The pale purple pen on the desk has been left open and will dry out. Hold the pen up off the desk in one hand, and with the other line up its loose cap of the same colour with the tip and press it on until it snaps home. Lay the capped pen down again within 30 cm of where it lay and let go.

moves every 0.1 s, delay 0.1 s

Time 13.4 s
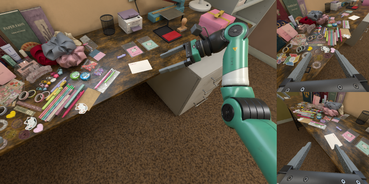C555 R523595352419557512515500599080e573583292 L393595279517558580598500480080e427588202

B519461543
B524453552
B527447558
B529445561
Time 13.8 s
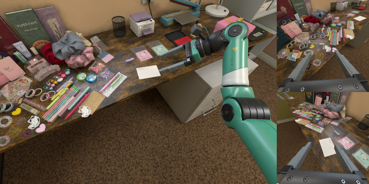C555 R524595352419557512515500599080e572583295 L393595279517558580598500480080e428588202

R500500501 B529445561
B527449558
B523455551
B518464540
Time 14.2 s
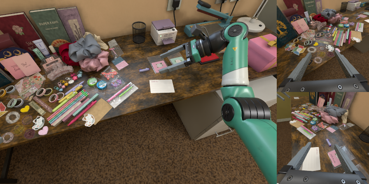C555 R524595353419557512515500599080e572582293 L393595279517557580598500480080e427588201

B512475528
B506487515
hold
hold
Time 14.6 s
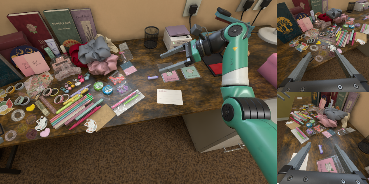C555 R524595353419557512515500599080e573583290 L393595279517557580598500480080e426588201

hold
hold
hold
hold
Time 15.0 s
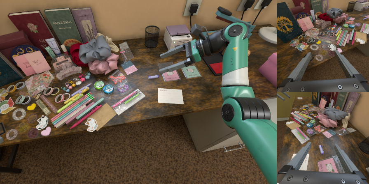C555 R524595353419557512515500599080e573583290 L393595279517558580598500480080e426588201

R499501500500500500460
R495506500500501500460
R490514501500502500460
R484526501500502500465
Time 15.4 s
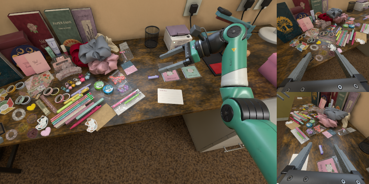C555 R522597353419557513516500599059e572584290 L393595279517558580598500480080e426588201

R482535501500502500500
R485538501
R491535501
R496527501
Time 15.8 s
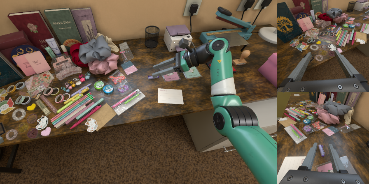C555 R517610353419557514518500598038e569591287 L393595279517558580598500480080e426588201

R498519500
R499512500
R500508500
hold
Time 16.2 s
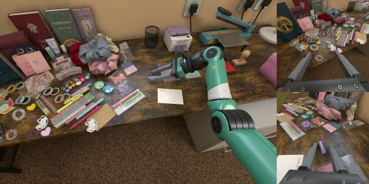C555 R516615353419557514518500598038e568593286 L393595279517558580598500480080e426588201

hold
R500503500500500499462
hold
hold
hold
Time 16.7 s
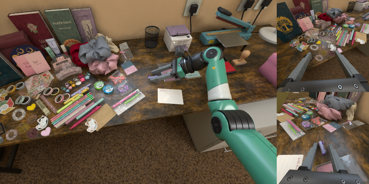C555 R516615353419557514517500598026e568593286 L393595279517558580598500480080e426588201

hold
hold
R499502500
R497495500
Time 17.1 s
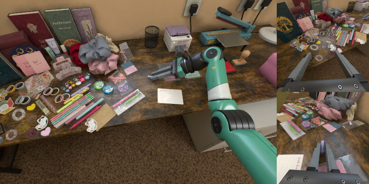C555 R516615353419557514517500598015e568593286 L393595279517558580598500480080e426588201

R493486500
R481475499
R469471498
R458476497
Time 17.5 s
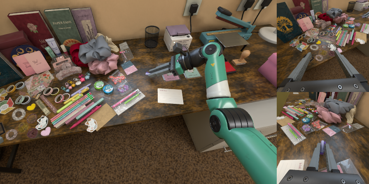C555 R510608353420558514518500598015e565590287 L393595279517558580598500480080e426588201

R454482497
R460489497
R469493497
R483497498
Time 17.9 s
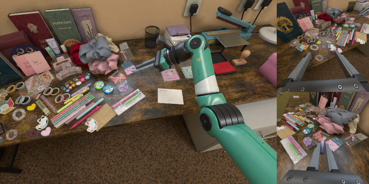C555 R495603352420558514518500598015e557587288 L393595279517558580598500480080e426588201

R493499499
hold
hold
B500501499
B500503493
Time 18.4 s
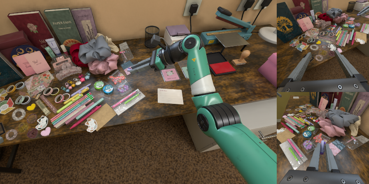C555 R493603351419558514518500598015e556587288 L393595279517558580598500480080e426588201

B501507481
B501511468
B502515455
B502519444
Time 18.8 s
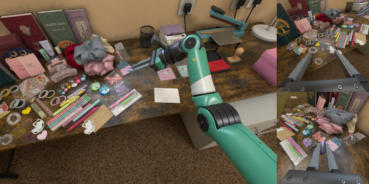C555 R493603351419557515518500598015e557587287 L393595279517558580598500480080e426588203

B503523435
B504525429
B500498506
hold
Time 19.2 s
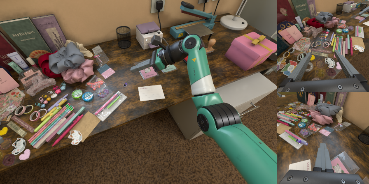C555 R494603352419557515518500598000e555587289 L393595279517558580598500479080e427588199

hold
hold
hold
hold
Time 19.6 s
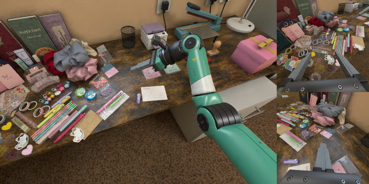C555 R493603351419557514518500598000e556587288 L393595279517558580598500480080e426588201

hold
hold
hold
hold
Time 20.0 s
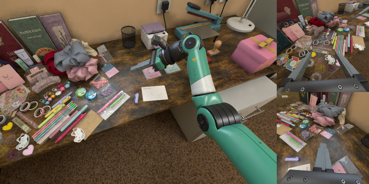C555 R493603351419558514518500598000e556587288 L393595279517558580598500480080e426588201

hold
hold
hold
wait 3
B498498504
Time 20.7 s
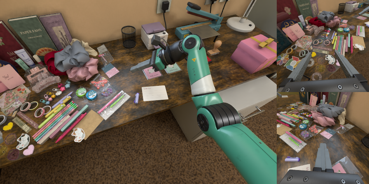C555 R493603351419558514518500598000e556587288 L393595279517558580598500480080e426588201

B494494511
B490488521
B485482531
B481477540
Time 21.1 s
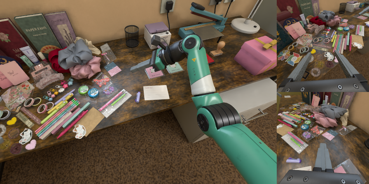C555 R493603351419557514518500598000e556587288 L393595279517558580598500480080e426588201

B477473548
B474468556
B471464563
B469460569
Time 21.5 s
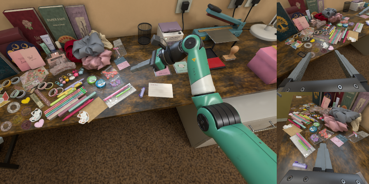C555 R493603351419558514517500598000e556587288 L393595279517558580598500480080e426588201

B467457573
B465455577
B463454580
B463453582
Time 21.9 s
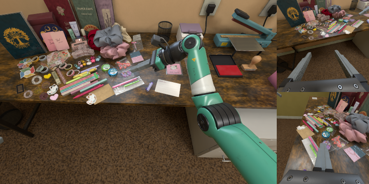C555 R493603351420558514517500598000e556587288 L393595279517558580598500480080e426588201

B463452582
B464452581
B464454579
B466456576
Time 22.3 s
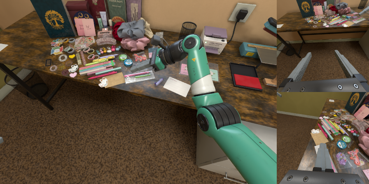C555 R493603351420558514517500598000e556587288 L393595279517557580598500480080e426588201

B468458572
B470461567
B472466560
B475470553
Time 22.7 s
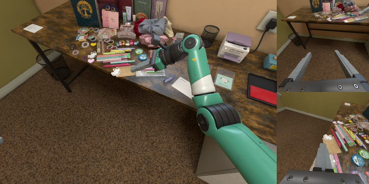C555 R494603351420558514518500598000e555587288 L393595279517557580598500480080e426588201

B479475545
B483480536
B487485527
B491490518
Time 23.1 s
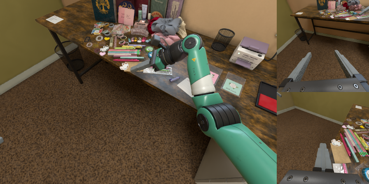C555 R493603351420558514518500598000e556587288 L393595279517558580598500480080e426588201

B496495508
hold
hold
hold
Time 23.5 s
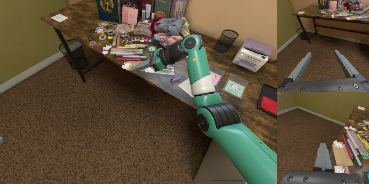C555 R493603351419557515518500598000e556587287 L393595279517558580598500480080e426588201

hold
hold
hold
R508500500500499500540
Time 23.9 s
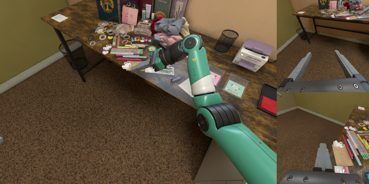C555 R493603351419558514518500598000e556587288 L393595279517558580598500480080e426588201

R517500499500499500540
R530499499500498500540
R538499498500497500540
R546499498500496500531
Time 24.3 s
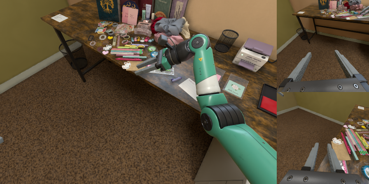C555 R503602351419557513515500599043e561588288 L393595279517558580598500480080e426588201

R551499497500496500500
R554499497500496500500
R555499497500495500500
R555499497499495500500
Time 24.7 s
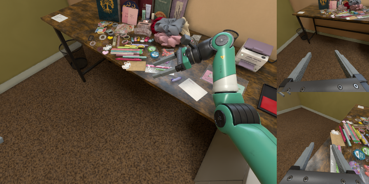C555 R522602350418557509510499599060e572587289 L393595279517558580598500480080e426588201

R554499497499495500500
R550499498500496500500
R545499498500496500500
R536499498500496499500
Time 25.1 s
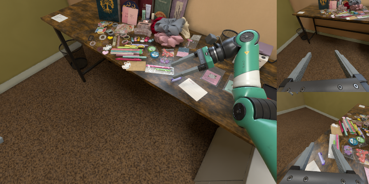C555 R541602349418557504505500600060e583580290 L393595279517558580598500480080e426588201

R527499498500497499500
R515500499
hold
R501501500
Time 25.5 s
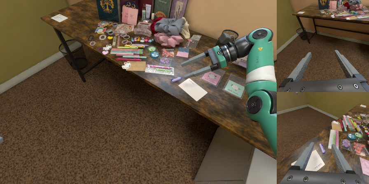C555 R548602349418557502502500600060e587575291 L393595279517558580598500480080e426588201

R500500500500500500500
hold
R499501500500500500472
R493506501
R487513501
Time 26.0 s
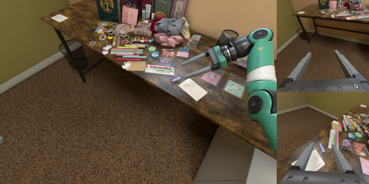C555 R548602349418557502502500600049e586576291 L393595279517558580598500480080e426588201

R484522501
R485528501
R490527501
R495521500
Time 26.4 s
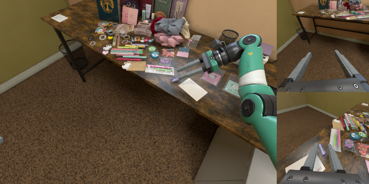C555 R543610349418557501502500600032e583580290 L393595279517558580598500480080e426588201

R499514500
R500509500
hold
R500502500
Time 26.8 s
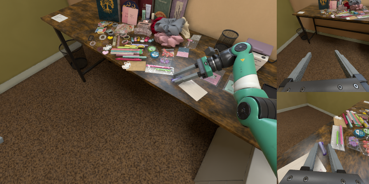C555 R542615349418557502502500600032e583582290 L393595279517558580598500480080e426588201

hold
hold
R500500500500500500468
hold
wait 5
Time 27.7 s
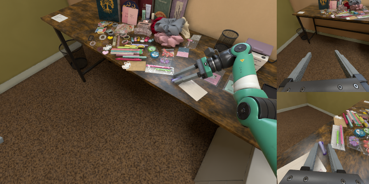C555 R542615349418557502502500600018e583581290 L393595279517558580598500480080e426588201

hold
hold
hold
R499497501500501500500
R499492502500503500500
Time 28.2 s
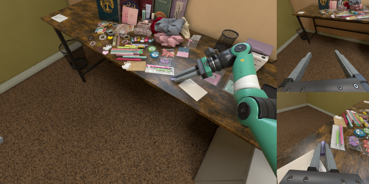C555 R542615349418557502502500600013e583582290 L393595279517558580598500480080e426588201

R496486506500506500500
R492483511500510500500
R485481518500514500500
R478481526500517501500
